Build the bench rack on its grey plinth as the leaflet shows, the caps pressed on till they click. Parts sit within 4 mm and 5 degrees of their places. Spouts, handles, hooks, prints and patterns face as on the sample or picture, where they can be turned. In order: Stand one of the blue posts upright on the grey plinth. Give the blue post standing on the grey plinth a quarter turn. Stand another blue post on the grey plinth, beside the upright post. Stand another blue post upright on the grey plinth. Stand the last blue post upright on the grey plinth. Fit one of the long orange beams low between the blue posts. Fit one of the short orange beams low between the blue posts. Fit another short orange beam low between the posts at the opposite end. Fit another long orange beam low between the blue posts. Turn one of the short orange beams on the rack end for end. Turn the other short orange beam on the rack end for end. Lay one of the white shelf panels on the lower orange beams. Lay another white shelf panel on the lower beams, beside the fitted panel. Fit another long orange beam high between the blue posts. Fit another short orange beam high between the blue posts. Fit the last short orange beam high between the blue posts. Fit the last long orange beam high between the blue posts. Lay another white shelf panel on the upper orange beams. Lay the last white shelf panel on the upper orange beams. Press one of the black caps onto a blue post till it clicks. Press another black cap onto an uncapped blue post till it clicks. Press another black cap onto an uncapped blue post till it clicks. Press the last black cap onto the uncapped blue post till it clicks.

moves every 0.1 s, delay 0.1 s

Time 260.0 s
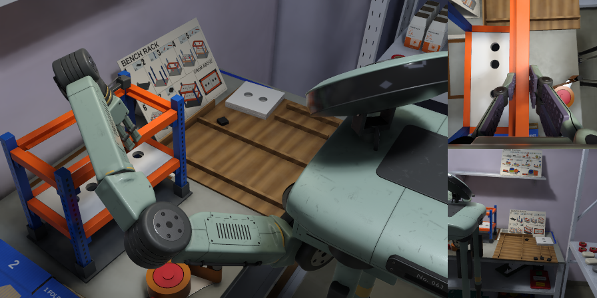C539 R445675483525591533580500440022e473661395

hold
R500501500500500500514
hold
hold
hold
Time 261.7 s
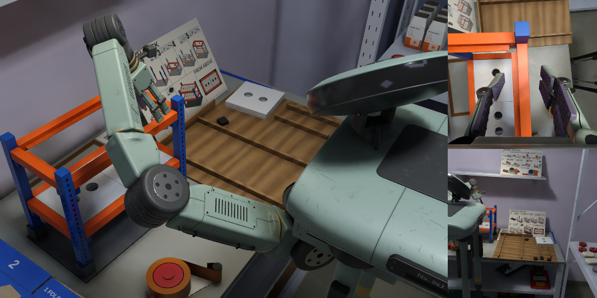C539 R459666504529592527576495435063e472654412

R532502544500502499540
R533503545499502499535e495506540
R532505546499502499500e496508543
R530507546500502499500
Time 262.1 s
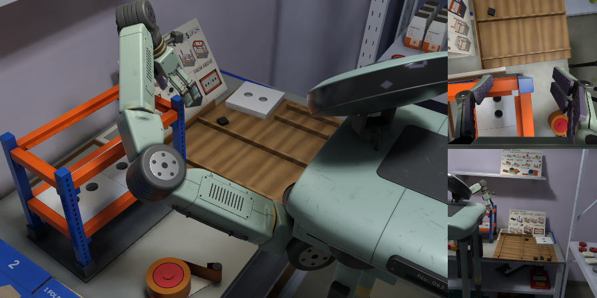C539 R472667521530592525574494433093e469655428

R528507541500501500500
R525506536499501500500
R518506528e502507530
R512505520e500510523
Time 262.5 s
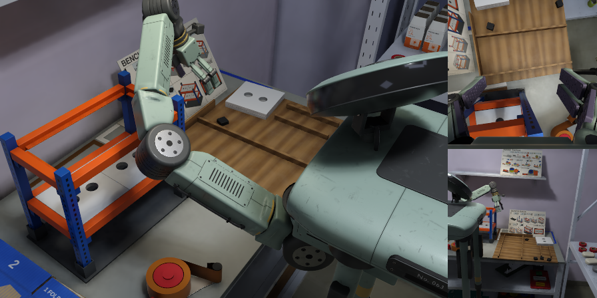C539 R485670541532592522572492431111e471655445

R506503511500500500500e500506512
R503500504
hold
hold
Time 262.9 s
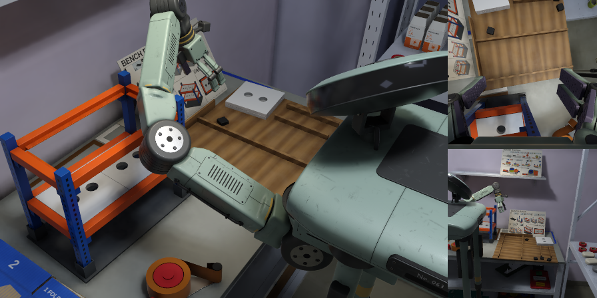C539 R488671545532592522572491431111e471657452

hold
hold
hold
B501496500
B502489500
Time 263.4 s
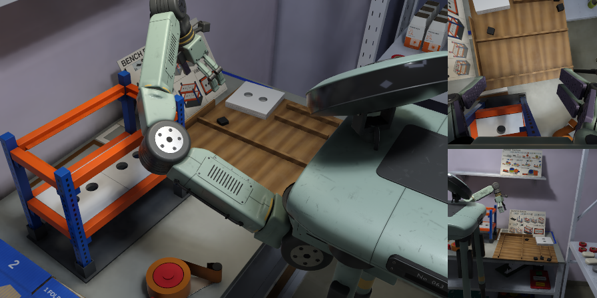C539 R487671545532592522572492431111e471657452

R500501501 B504480500
B506473500
B508467501
B509464501
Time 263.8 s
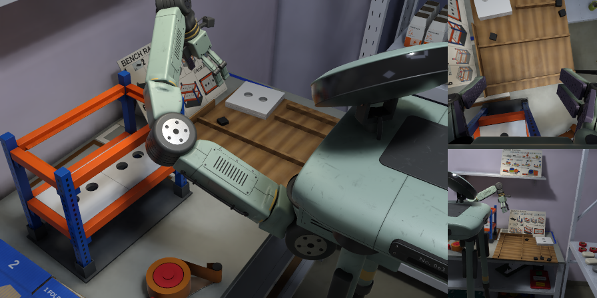C539 R490671552532592522572492431111e474657459

B509462501
B509463500
B509464501
B508468501
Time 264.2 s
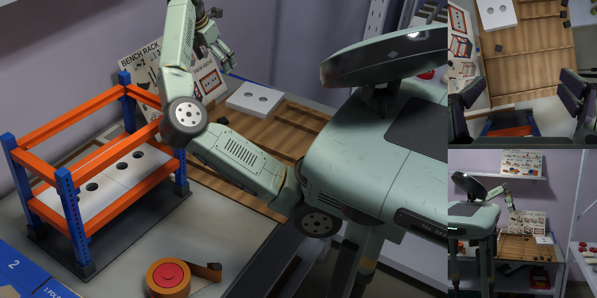C539 R496671569532592522572492431111e479657474

B506473500
B504480500
B503489500
hold
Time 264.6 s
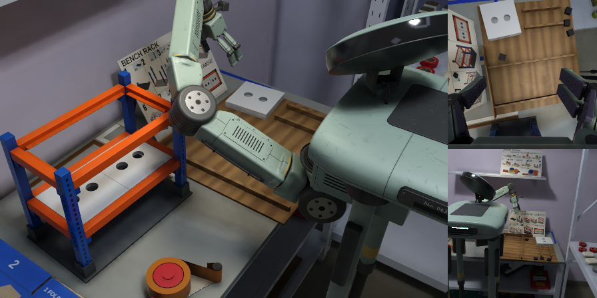C539 R500671579532592522572492431111e484657485

hold
hold
hold
hold
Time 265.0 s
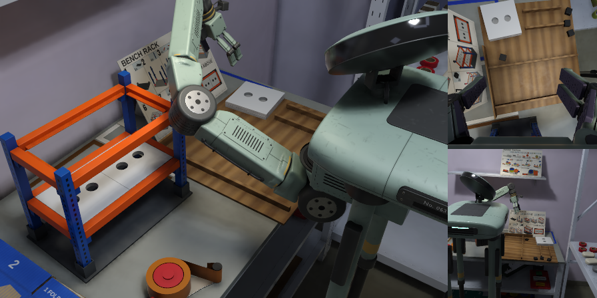C539 R500671579532592522572492431111e484657486

hold
hold
R504502505
R508506511500499501500
R515510519499498502500
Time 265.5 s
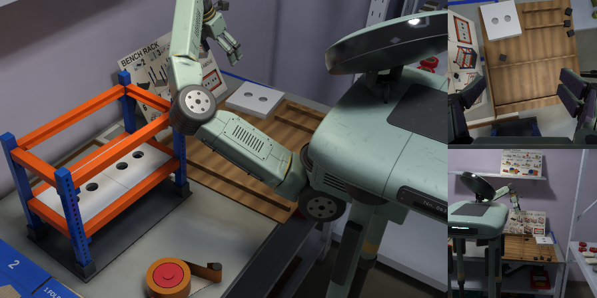C539 R500671580532592522572492431111e484657487

R521514526498498503500
R526517534498498504500
R529520539497497505500e515507540
R531522541496496506500e519509545
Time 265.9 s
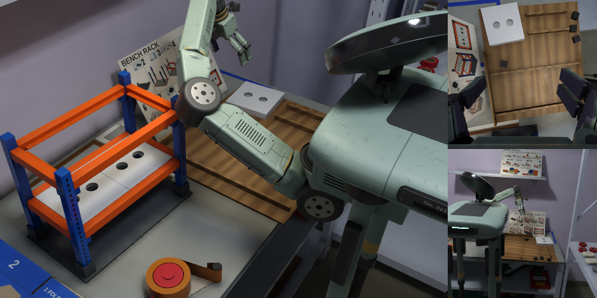C539 R509677591527594521575493434111e487657496

R530524540496495507500
R529526540497495507500
R527529539498495506500
R525534537499495505500
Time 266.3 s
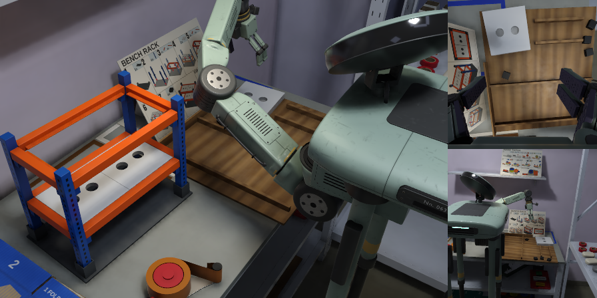C539 R522687609517597516579496439111e497660515

R523538535500495503500
R520542532501495502500
R518545530502496501500
R516546527502496499500
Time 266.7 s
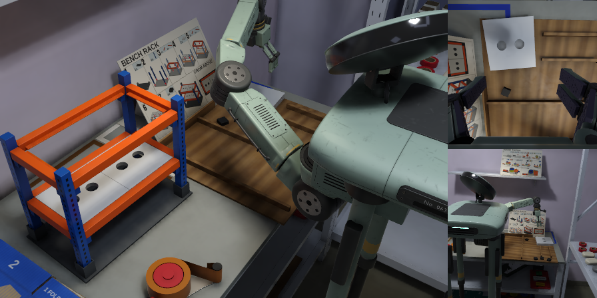C539 R532704624511598515584499445111e507666529

R514545525503496498500
R512541522503497499500
R510534518503497499500
R508526513
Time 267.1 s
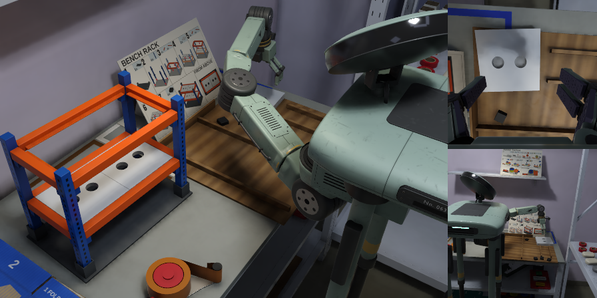C539 R538722635511598518586499449111e511675536

R505517508502499499500
R502507504
R500503501
hold
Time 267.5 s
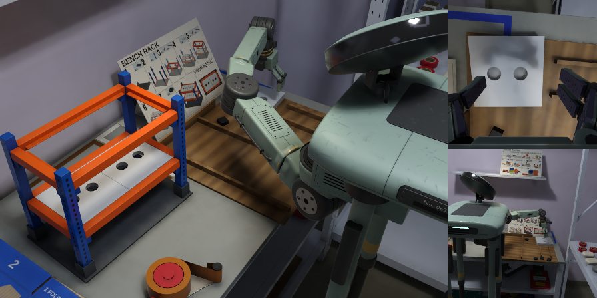C539 R540730639512597521587500451111e513680538

hold
R500505500
R500511500500499500500
R500521500
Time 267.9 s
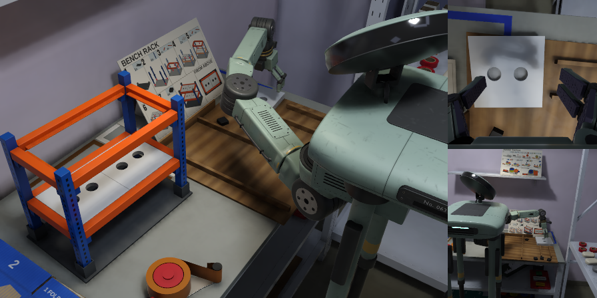C539 R540731639512597521587500451111e512680538

R500528500
R499529499500500501500
R499524500
R500519500
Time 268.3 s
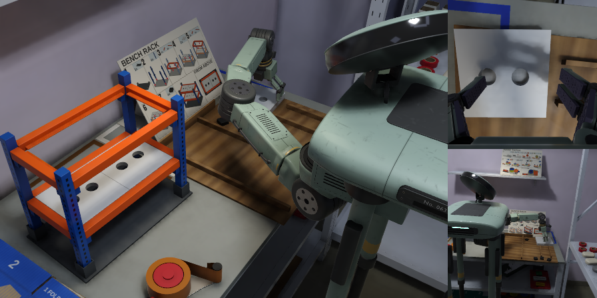C539 R540742639511597521588500452111e511685538

R500514500
R500506500
hold
R500500500
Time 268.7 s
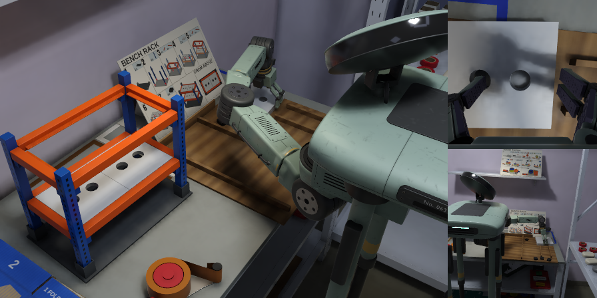C539 R540748639511597521588501452111e510688538

R500500500500500500478
hold
hold
hold
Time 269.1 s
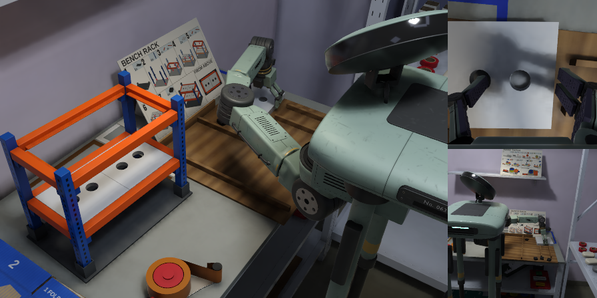C539 R540748639511597521588501452106e510688538

hold
hold
hold
hold
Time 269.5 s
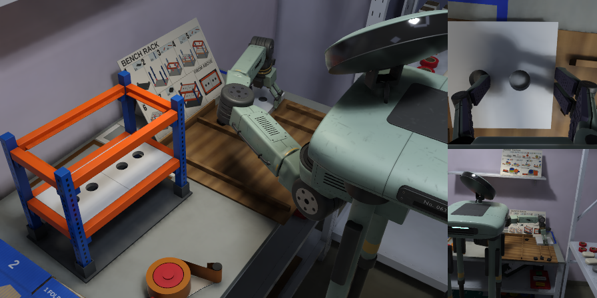C539 R540748639511597521588501452098e510688538

hold
hold
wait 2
R500498500
R500493500
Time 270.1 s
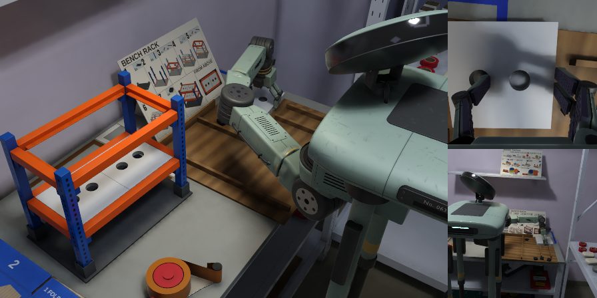C539 R540748639511597521588501452098e510688538

R500484500
R500476500
R500475500
R500481500
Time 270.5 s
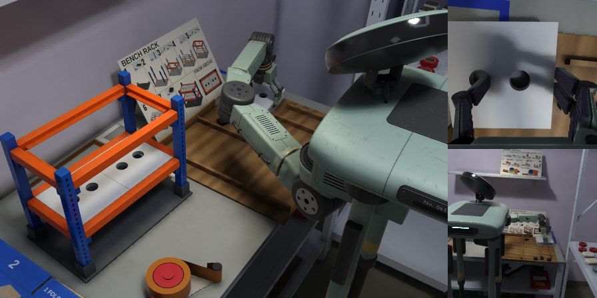C539 R540742639511597521588501452098e511685538

R500489500
hold
hold
hold
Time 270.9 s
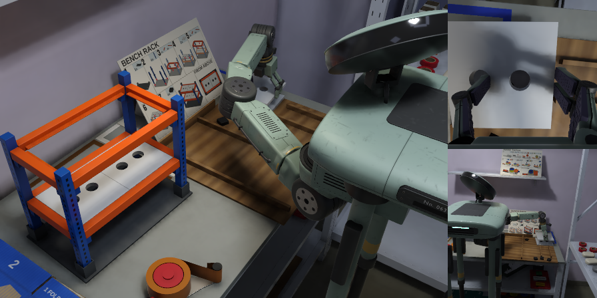C539 R540737639511597521588501452098e511682538

hold
R498494497500499501500
R496487494499498501500
R492477490498497502500
R489469486498496503500
